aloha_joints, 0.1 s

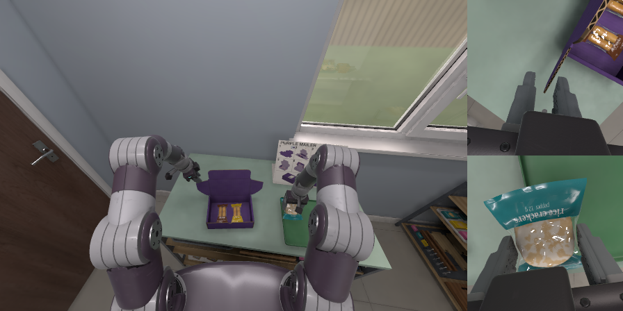R joints 18 37 27 95 -2 21 -10, 429 -309 127, 1 -2 -100, -10 -100 2, 70. L joints 6 29 22 89 29 32 -103, 535 178 244, 22 -23 -95, -94 -30 -15, 24. Torso joints 762. Base. Camera 27 -1 883, 73 -1 -69, -1 -100 0
[0.099, 0.501, 0.379, 1.550, 0.505, 0.558, -1.790, 0.25, 0.308, 0.642, 0.470, 1.659, -0.038, 0.358, -0.177, 0.75, 0.762, 0.000, 0.000, 0.000]

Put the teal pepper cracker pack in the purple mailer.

[0.099, 0.500, 0.379, 1.551, 0.507, 0.558, -1.791, 0.25, 0.126, 0.609, 0.472, 1.683, 0.007, 0.371, -0.070, 0.74, 0.762, 0.000, 0.000, 0.000]
